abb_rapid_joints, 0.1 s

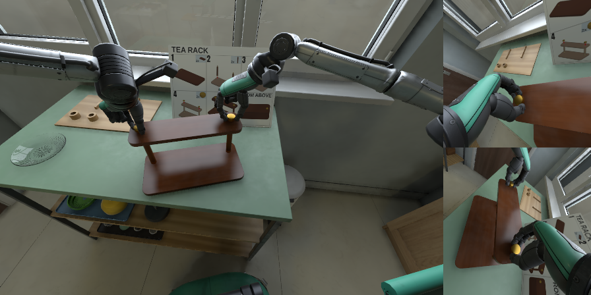R joints 90 53 -81 97 100 -60 -23, 534 -133 171, -1 -1 -100, 44 90 -1, 18, tips 14 29 124, 24 60 125, 6 62 125, -10 43 56, -22 42 51. L joints 128 33 -124 110 72 -75 107, 528 129 172, 0 1 -100, -88 -48 0, 18, tips 17 -32 124, 24 -65 125, 6 -64 125, -10 -43 56, -22 -42 51. Torso joints 245. Base. Head -11 41. Camera 135 -17 495, 65 -15 -75, -20 -98 2
T_ROB_R: MoveAbsJ [90.3,52.7,-80.6,96.7,100.2,-60.4,-23.3], vmax, fine, tool0;
T_ROB_R: g_MoveTo 17.6;
T_ROB_R: Set_thumb [13.6,28.8,123.9];
T_ROB_R: Set_index [23.8,60.4,124.8];
T_ROB_R: Set_middle [6.0,62.3,124.6];
T_ROB_R: Set_ring [-10.4,42.7,56.1];
T_ROB_R: Set_little [-22.4,41.7,51.0];
T_ROB_L: MoveAbsJ [128.1,32.6,-124.0,109.8,72.0,-75.0,106.8], vmax, fine, tool0;
T_ROB_L: g_MoveTo 17.9;
T_ROB_L: Set_thumb [17.3,-31.7,123.5];
T_ROB_L: Set_index [23.5,-65.4,125.1];
T_ROB_L: Set_middle [6.4,-63.7,124.6];
T_ROB_L: Set_ring [-9.8,-43.2,56.2];
T_ROB_L: Set_little [-22.0,-42.0,51.2];
Set_torso [244.7];
Set_base [0.0,0.0,0.0];
Set_head [-11.5,41.3];

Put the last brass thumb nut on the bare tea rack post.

T_ROB_R: MoveAbsJ [93.5,55.5,-85.0,107.0,79.3,-57.0,15.3], vmax, fine, tool0;
T_ROB_R: g_MoveTo 2.6;
T_ROB_R: Set_thumb [15.3,40.3,120.8];
T_ROB_R: Set_index [22.6,55.4,123.5];
T_ROB_R: Set_middle [5.9,57.1,122.8];
T_ROB_R: Set_ring [-10.7,43.1,56.4];
T_ROB_R: Set_little [-21.7,41.9,51.8];
T_ROB_L: MoveAbsJ [129.3,42.1,-125.3,114.5,68.0,-59.5,83.1], vmax, fine, tool0;
T_ROB_L: g_MoveTo 3.4;
T_ROB_L: Set_thumb [16.4,-42.6,120.5];
T_ROB_L: Set_index [22.8,-58.9,123.1];
T_ROB_L: Set_middle [6.5,-59.8,123.4];
T_ROB_L: Set_ring [-9.9,-43.4,56.1];
T_ROB_L: Set_little [-21.7,-42.0,51.2];
Set_base [-0.1,-0.2,0.0];
